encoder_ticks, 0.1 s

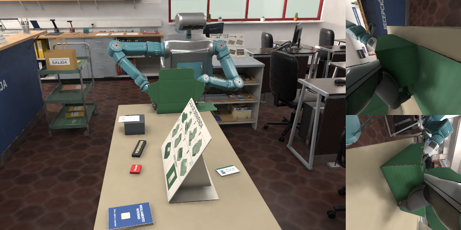R joints -38 105 2 131 -31 -13 51, 413 -287 19, 61 -10 -78, 14 99 -2, 11, tips 13 39 124, 21 65 123, 4 66 123. L joints 41 23 -71 124 3 -59 -27, 427 -45 26, 78 -5 -63, 8 100 2, 0, tips 17 -35 107, 20 -48 107, 6 -48 66. Torso joints 230. Base. Camera 2173 -489 715, -91 16 -39, 18 98 0
1620,3248,2067,3544,1692,1895,2627,11,13,39,124,21,65,123,4,66,123,2509,2310,1236,3454,2083,1380,1745,0,17,-35,107,20,-48,107,6,-48,66,230,0,0,2048

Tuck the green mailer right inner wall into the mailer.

1604,3220,2084,3537,1668,1911,2618,0,16,56,119,21,64,123,4,65,123,2507,2312,1236,3448,2083,1393,1745,0,21,-56,94,23,-34,96,7,-46,65,230,0,0,2048
